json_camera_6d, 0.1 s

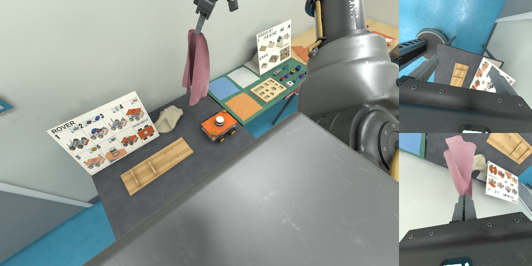R -6 -400 599, -36 42 83, -25 82 -52, 2. L -558 177 317, 0 54 84, -65 -64 41, 110. Base. Head -36 58. Camera 1618, 0 -53 -85
{"right": {"position": [-0.006, -0.400, 0.599], "rotation": [0.901, 0.392, 0.188, -0.246, 0.817, -0.522], "gripper": 0.002}, "left": {"position": [-0.558, 0.177, 0.317], "rotation": [-0.757, 0.552, -0.350, -0.653, -0.638, 0.407], "gripper": 0.110}, "base": [0.000, 0.000, 0.000], "head": [-0.624, 1.005]}

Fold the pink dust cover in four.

{"right": {"position": [0.001, -0.396, 0.590], "rotation": [0.899, 0.393, 0.195, -0.246, 0.820, -0.517], "gripper": 0.000}, "left": {"position": [-0.552, 0.182, 0.309], "rotation": [-0.757, 0.552, -0.349, -0.653, -0.643, 0.399], "gripper": 0.110}, "base": [-0.040, 0.000, 0.000], "head": [-0.624, 1.005]}
